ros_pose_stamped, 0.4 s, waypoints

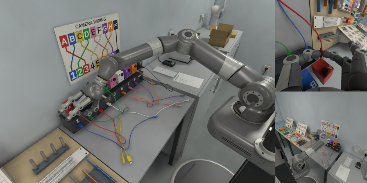R 594 553 996, -4 70 -72, -15 71 69, 3, tips 0 -14 159, 30 94 177, 0 12 161, -30 93 177. Base. Camera 1 725 1558, 59 -54 -60, -67 -75 1
pose: {position: {x: 0.5940, y: 0.5534, z: 0.9959}, orientation: {x: -0.074, y: 0.924, z: 0.376, w: 0.011}}
gripper: {position: 0.0029}
thumb: {thumb_x: 0.0000, thumb_y: -0.0137, thumb_z: 0.1587}
index: {index_x: 0.0303, index_y: 0.0938, index_z: 0.1765}
middle: {middle_x: 0.0000, middle_y: 0.0124, middle_z: 0.1609}
ring: {ring_x: -0.0303, ring_y: 0.0933, ring_z: 0.1766}
base: {forward: 0.0000, left: 0.0000, turn_left: 0.000}

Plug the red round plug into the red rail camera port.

pose: {position: {x: 0.6096, y: 0.5545, z: 0.9965}, orientation: {x: -0.078, y: 0.922, z: 0.379, w: 0.019}}
gripper: {position: 0.0000}
thumb: {thumb_x: 0.0000, thumb_y: -0.0047, thumb_z: 0.1528}
index: {index_x: 0.0303, index_y: 0.0941, index_z: 0.1763}
middle: {middle_x: 0.0000, middle_y: -0.0016, middle_z: 0.1528}
ring: {ring_x: -0.0303, ring_y: 0.0932, ring_z: 0.1773}
base: {forward: 0.0002, left: 0.0000, turn_left: 0.000}
